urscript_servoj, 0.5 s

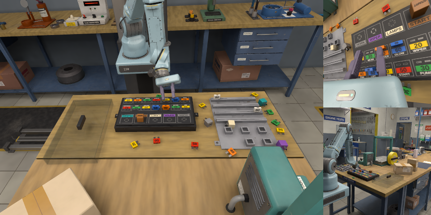R joints -26 41 -1 131 36 -54 -151, 555 177 951, 80 8 -59, -8 -97 -24, 34. Torso joints 585. Base. Camera 1229 185 1485, -75 -3 -66, 1 100 -5
servoj([-0.4504, 0.7073, -0.0105, 2.2919, 0.6224, -0.9359, -2.6431])
rq_move(133)
set_torso([0.585])
set_base([0.000, 0.000, 0.0000])

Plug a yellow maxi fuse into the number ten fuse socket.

servoj([-0.0985, 0.6759, 0.1742, 2.0930, 0.1933, -0.3518, -2.5841])
